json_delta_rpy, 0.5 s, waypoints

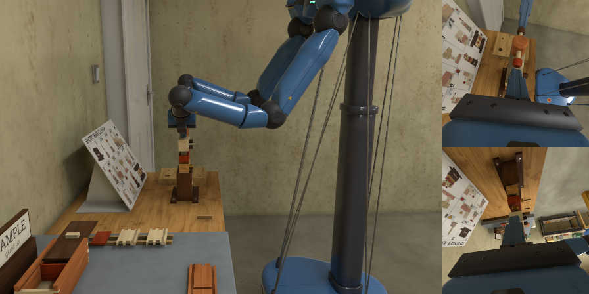R 580 -4 259, 0 68 -73, -100 0 0, 0. L 581 148 260, 1 -75 -66, -100 0 -1, 0. Base. Camera 499 1584 540, -4 -97 -23, -100 4 0

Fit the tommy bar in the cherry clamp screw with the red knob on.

{"right": {"position": {"x": 0.5, "y": 7.9, "z": 0.3}, "rotation": {"roll": 0.3, "pitch": 0.1, "yaw": -0.1}}, "left": {"position": {"x": 0.2, "y": -7.8, "z": -0.1}, "rotation": {"roll": -0.3, "pitch": 0.1, "yaw": 0.3}}, "base": {"forward": -0.1, "left": 0.0, "turn_left": 0.0}}
